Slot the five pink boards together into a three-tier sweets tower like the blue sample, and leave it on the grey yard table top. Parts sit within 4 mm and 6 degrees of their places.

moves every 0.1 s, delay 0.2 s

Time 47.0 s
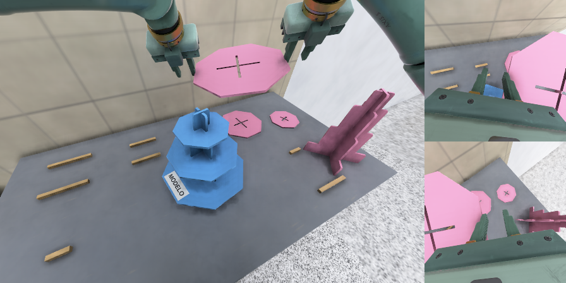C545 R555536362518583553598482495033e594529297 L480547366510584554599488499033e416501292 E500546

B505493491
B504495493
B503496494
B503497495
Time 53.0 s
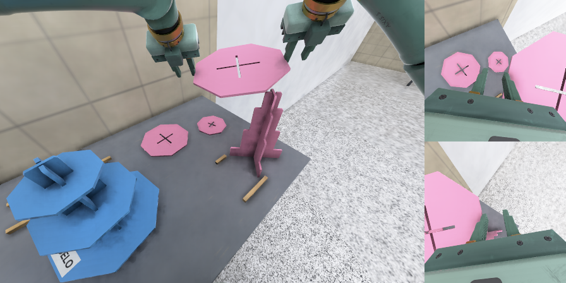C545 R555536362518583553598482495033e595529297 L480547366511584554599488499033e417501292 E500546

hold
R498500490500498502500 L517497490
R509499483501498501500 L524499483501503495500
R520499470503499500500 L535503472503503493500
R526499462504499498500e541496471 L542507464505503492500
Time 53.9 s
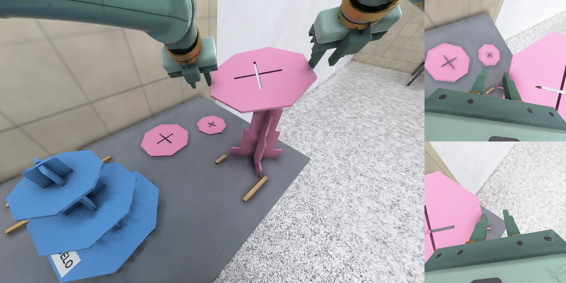C545 R570535346524577559597476492034e615527282 L496552353519578559598480495034e421498292 E500546

R502501492 L517499492
hold
R493501498 L507496497500502497500
hold
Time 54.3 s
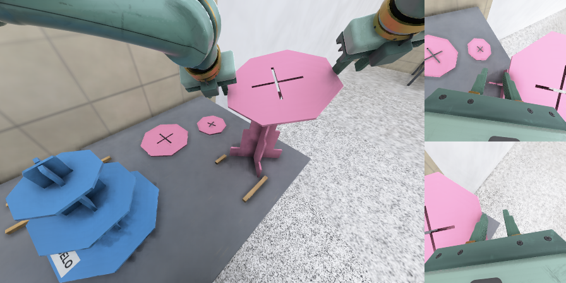C545 R577535341527574561596473491034e619528277 L503554348522576561597477493034e424497292 E500546

hold
R491508498501498502500 L505503495502501497500
R489513497502498502500 L503508495503501497500
R490513497 L504507496
R492508498 L506503497
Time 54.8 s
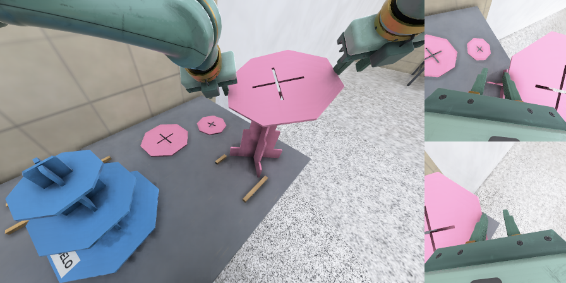C545 R576537341527574562596473490034e619530277 L503556348522575562597477493034e424498292 E500546

R493505498500498502500
L507498497
R494502500 L508496498
R495501501 L509496499
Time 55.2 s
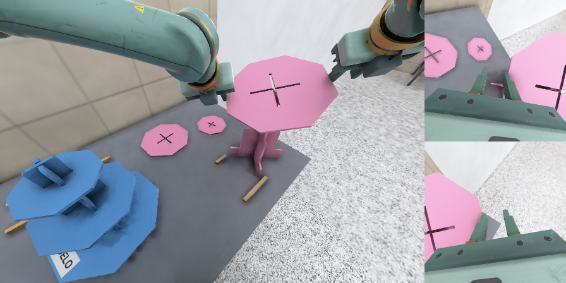C545 R576540340527573563596473490034e620531277 L502558348522574563597477493034e423499292 E500546

R495501501 L509496499
L509496497500501498500
R494504500498498504500 L507496496499501499500
R495508500496498506500 L507494497497502501500
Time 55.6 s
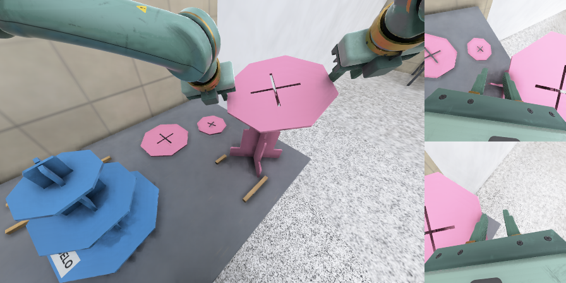C545 R576540341527573563596473490034e620531277 L503558348522574563597477493034e424499293 E500546

R495512500494498508500 L506493497495502503500
R494513500493498509500 L505492495494501505500
R493509500494498507500 L506493495496501503500
R493506499497498505500 L506495497498502500500
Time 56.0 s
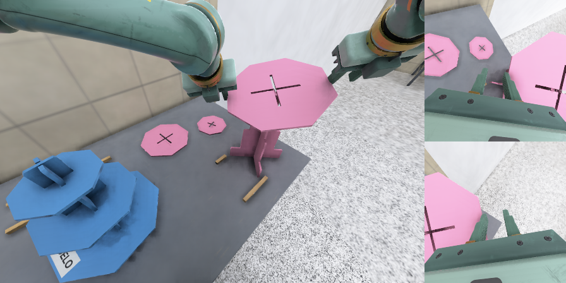C545 R577543342522578559597479492034e621533276 L503557348517579559598482495034e427497292 E500546

hold
hold
R493506498496499506500 L507493497498501502500
R494514499493499511500 L506491496495501506500
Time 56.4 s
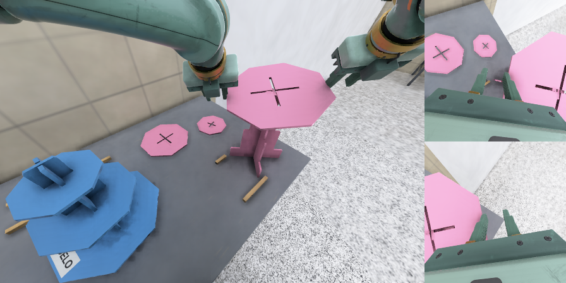C545 R577545342519580556598482493034e621534276 L502556348514582556599486495034e428497292 E500546

R495520500492498513500 L507491497492502508500
R494520499492498512500 L507494497492502507500
R492521500493497510500 L506500495493500505500
R490521500494497508500 L506506493495499503500
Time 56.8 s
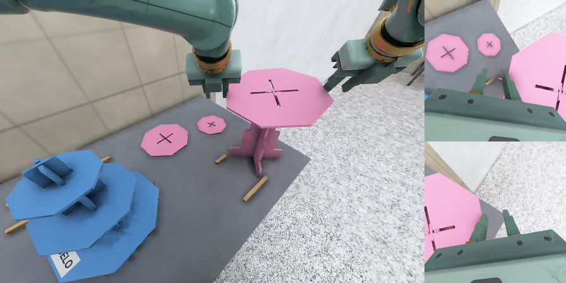C545 R578550342510586549599492493034e622538275 L502554348505587549600497496034e435496292 E500546

R491520499496498506500 L507511496497501501500
R491517494498501504500 L508513500499504499500e503506504
R491515495 L508513500
R491513498500498502500 L507512496501501497500
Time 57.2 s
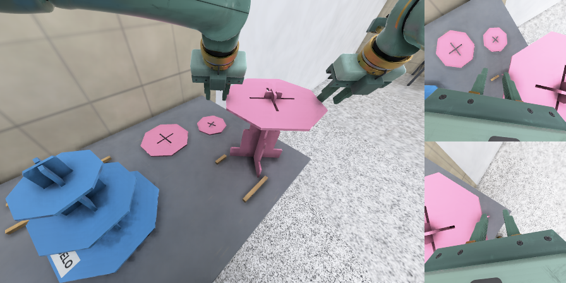C545 R577558343504590544600499495034e623541274 L502556347498590543600504497034e438497293 E500546

R491512500 L507512495
R491511499 L508511496
R491506498 L508506497
hold
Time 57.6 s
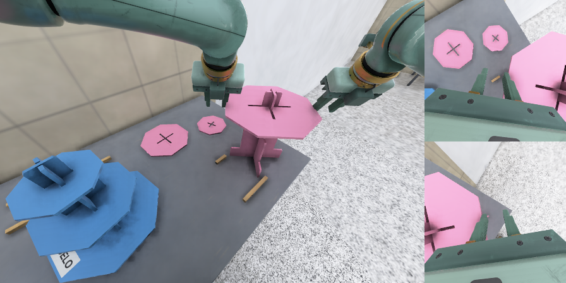C545 R577565342504590544600498494034e624545272 L502563347498590544600504496034e438499294 E500546

hold
R491513499 L508512497
R491527499 L508526497
R491536499 L508535497
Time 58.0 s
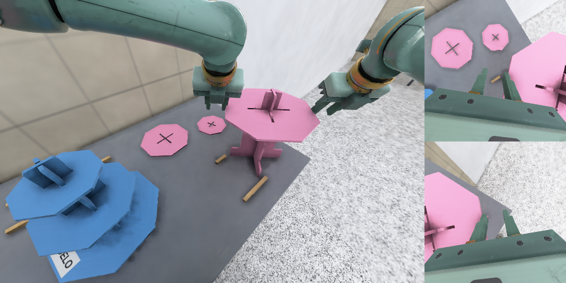C545 R577566342504590544600498494034e624546272 L502564347498590544600504496033e438500295 E500546

R490536499 L508535497e503515508
R490534498 L507533496e503516508
R490530498 L508529496e503515507
R490519498 L508518497e502509504
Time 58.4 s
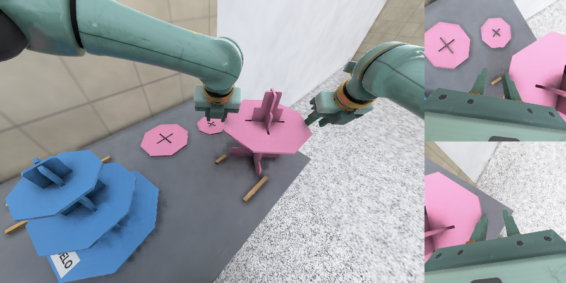C545 R577581342504590544600498494034e625553269 L502579348498590544600504496033e440507298 E500546

hold
hold
hold
R491499498 L508499497
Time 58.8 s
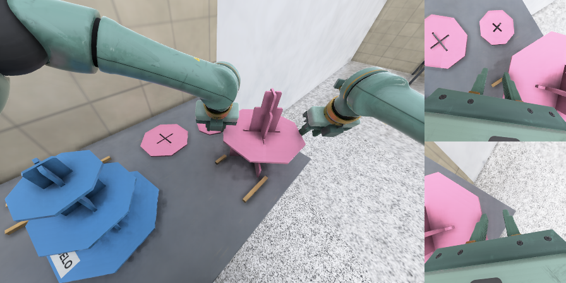C545 R577587342504590544600498494034e625555268 L502585347498590544600504496033e440509299 E500546

R491502498 L508501497
R490513498 L508512497
R490525499 L508524497
R490533498499499503500 L508533497
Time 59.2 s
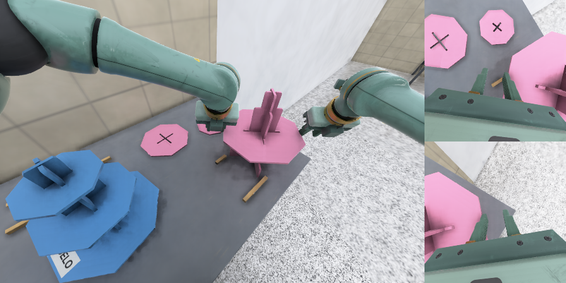C545 R577588342504590544600498494034e625556268 L502586347498590544600504496034e440510300 E500546

R490535498 L509534497
R489534498e496519496 L508532497
R490529498500498503500 L509528497
R490518498 L509517496
